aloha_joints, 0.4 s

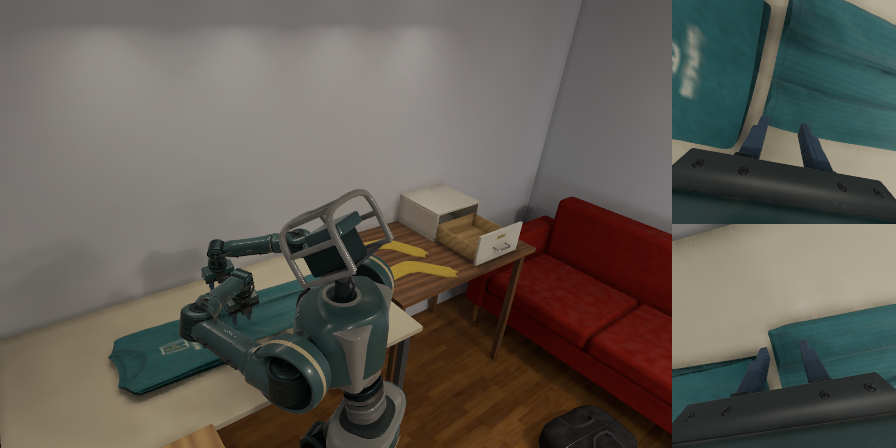R joints 89 22 -103 49 -96 75 59, 655 -247 884, 18 -17 -97, -50 -87 6, 41. L joints 91 -6 -103 73 -95 66 53, 471 -144 885, 18 -18 -97, -48 -87 7, 42. Torso joints 374. Base. Camera -357 875 1944, 38 -80 -46, -89 -45 5
[1.581, -0.105, -1.793, 1.277, -1.652, 1.151, 0.926, 0.38, 1.554, 0.381, -1.800, 0.860, -1.674, 1.307, 1.038, 0.38, 0.374, 0.000, 0.000, 0.000]

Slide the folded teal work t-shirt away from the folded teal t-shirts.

[1.545, -0.085, -1.812, 1.265, -1.665, 1.121, 0.891, 0.31, 1.514, 0.336, -1.796, 0.784, -1.669, 1.285, 1.022, 0.31, 0.374, 0.000, 0.000, 0.000]
